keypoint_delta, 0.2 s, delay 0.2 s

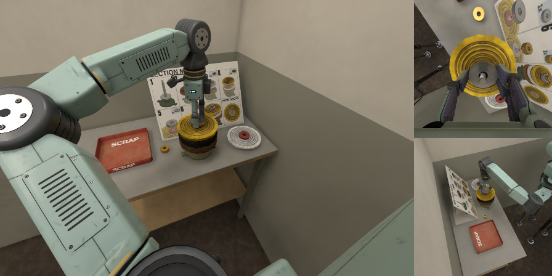R -35 321 451, 0 100 0, 10 0 100, 56. Camera 1315, 0 68 73, 100 0 0

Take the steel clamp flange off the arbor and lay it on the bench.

R501460500501499510499499490
